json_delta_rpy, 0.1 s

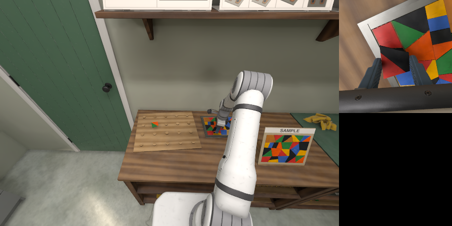R 610 -172 831, 0 1 -100, 97 -26 0, 47. Base. Camera 6 153 1568, 72 2 -70, 3 -100 0

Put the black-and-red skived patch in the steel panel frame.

{"arm": {"position": {"x": 1.7, "y": -27.2, "z": -0.6}, "rotation": {"roll": -0.1, "pitch": 0.0, "yaw": 4.6}, "grip": 0.39}}
